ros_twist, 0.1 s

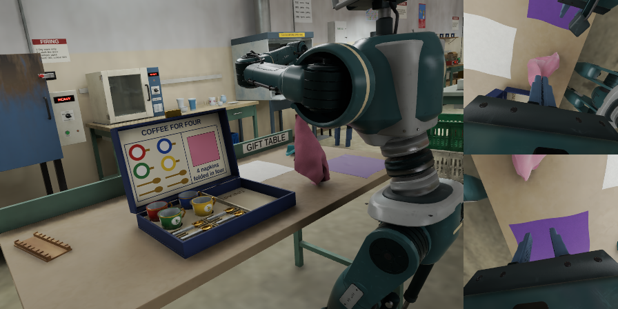R 347 -331 125, 1 12 -99, 100 0 1, 36. L 408 -160 288, 0 -10 -100, -100 3 0, 2. Base. Camera -371 860 449, 74 -63 -24, -66 -75 -10

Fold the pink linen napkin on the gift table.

right_twist: {linear: {x: 0.000, y: 0.000, z: 0.000}, angular: {x: 0.00, y: 0.00, z: 0.00}}
right_gripper: {position: 0.036}
left_twist: {linear: {x: -0.001, y: 0.079, z: -0.072}, angular: {x: 0.00, y: 0.00, z: 0.00}}
left_gripper: {position: 0.000}
cmd_vel: {linear: {x: 0.000, y: 0.000}, angular: {z: 0.00}}
